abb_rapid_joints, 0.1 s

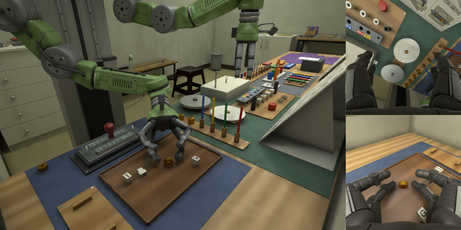R joints -52 -4 27 55 85 95 -21, 510 -20 849, 77 -48 -42, -52 -85 1, 46, tips 18 -31 130, 18 31 130, -18 26 147, -18 -26 147. L joints 23 -15 80 49 119 149 -140, 466 364 995, 0 0 -100, 57 -82 0, 126, tips 18 74 147, 18 -74 147, -18 -74 147, -18 74 147. Torso joints 775. Base. Camera 842 -270 1172, -69 57 -45, 65 76 -3
T_ROB_R: MoveAbsJ [-51.6,-4.3,27.3,55.2,84.6,94.7,-20.7], vmax, fine, tool0;
T_ROB_R: g_MoveTo 45.8;
T_ROB_R: Set_thumb [18.3,-31.2,130.3];
T_ROB_R: Set_index [18.4,30.6,130.3];
T_ROB_R: Set_middle [-18.4,25.6,146.9];
T_ROB_R: Set_ring [-18.4,-25.6,147.0];
T_ROB_L: MoveAbsJ [23.3,-15.1,80.0,48.5,118.5,149.5,-139.7], vmax, fine, tool0;
T_ROB_L: g_MoveTo 126.1;
T_ROB_L: Set_thumb [18.4,74.0,146.6];
T_ROB_L: Set_index [18.4,-74.1,146.5];
T_ROB_L: Set_middle [-18.4,-74.1,146.5];
T_ROB_L: Set_ring [-18.4,74.1,146.5];
Set_torso [774.6];
Set_base [0.0,0.0,0.0];

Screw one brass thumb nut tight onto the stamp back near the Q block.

T_ROB_R: MoveAbsJ [-51.5,-3.2,26.0,53.9,84.9,93.7,-18.9], vmax, fine, tool0;
T_ROB_R: g_MoveTo 46.0;
T_ROB_R: Set_thumb [18.3,-31.5,131.0];
T_ROB_R: Set_index [18.4,30.9,130.4];
T_ROB_R: Set_middle [-18.4,25.7,146.9];
T_ROB_R: Set_ring [-18.4,-25.7,147.0];
Set_base [0.1,-0.1,0.0];
